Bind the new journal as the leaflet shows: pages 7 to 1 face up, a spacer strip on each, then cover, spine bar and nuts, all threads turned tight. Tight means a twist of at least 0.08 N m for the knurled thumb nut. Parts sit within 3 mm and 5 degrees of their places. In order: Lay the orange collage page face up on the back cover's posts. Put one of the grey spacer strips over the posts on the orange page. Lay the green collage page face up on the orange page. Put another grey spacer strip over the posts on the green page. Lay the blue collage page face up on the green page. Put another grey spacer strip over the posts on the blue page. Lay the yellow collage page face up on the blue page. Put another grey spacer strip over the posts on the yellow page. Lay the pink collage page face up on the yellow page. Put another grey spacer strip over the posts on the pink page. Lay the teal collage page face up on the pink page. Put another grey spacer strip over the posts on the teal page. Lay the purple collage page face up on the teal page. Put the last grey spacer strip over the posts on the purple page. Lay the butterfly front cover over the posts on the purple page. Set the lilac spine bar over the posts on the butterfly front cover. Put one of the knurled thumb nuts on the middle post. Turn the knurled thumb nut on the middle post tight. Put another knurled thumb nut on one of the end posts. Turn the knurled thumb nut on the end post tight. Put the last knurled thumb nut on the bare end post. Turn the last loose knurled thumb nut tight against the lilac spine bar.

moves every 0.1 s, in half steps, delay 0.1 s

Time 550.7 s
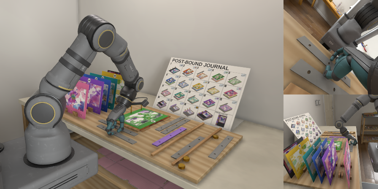C516 R479602461500600500430500429007t515524591i516556591m504533556e468506428

R501458502
R501438502
R500422500
R500436500
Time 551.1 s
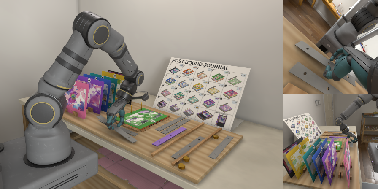C516 R479594461500600500430500428007t515524591i516556591m504533556e465504426

R500460500
R500484500
hold
hold
